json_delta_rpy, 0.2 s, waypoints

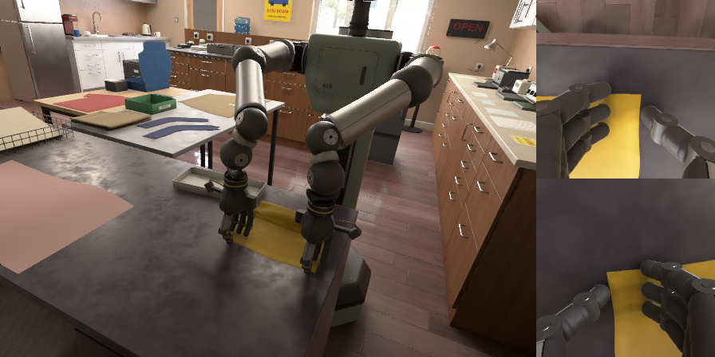R 668 -113 19, -3 0 -100, -100 2 3, 30, tips 0 -25 145, 23 23 147, 0 23 146, -23 23 146. L 670 106 21, -3 0 -100, 100 -3 -3, 29, tips 0 24 145, 23 -23 146, 0 -23 146, -23 -23 147. Base. Camera 1266 226 527, -83 -35 -44, -42 90 8

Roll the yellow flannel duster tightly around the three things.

{"right": {"position": {"x": -0.1, "y": -0.2, "z": -3.9}, "thumb": {"thumb_x": 0.0, "thumb_y": 0.2, "thumb_z": 0.1}, "index": {"index_x": 0.0, "index_y": 0.1, "index_z": -0.1}, "middle": {"middle_x": 0.0, "middle_y": 0.1, "middle_z": -0.1}, "ring": {"ring_x": 0.0, "ring_y": -0.2, "ring_z": -0.1}}, "left": {"position": {"x": -0.3, "y": 0.0, "z": -3.9}, "rotation": {"roll": 0.0, "pitch": -0.1, "yaw": 0.1}, "thumb": {"thumb_x": 0.0, "thumb_y": -0.1, "thumb_z": -0.1}, "index": {"index_x": 0.0, "index_y": -0.1, "index_z": -0.1}, "middle": {"middle_x": 0.0, "middle_y": -0.1, "middle_z": -0.1}, "ring": {"ring_x": 0.0, "ring_y": -0.1, "ring_z": -0.1}}, "base": {"forward": -0.1, "left": 0.0, "turn_left": 0.0}}
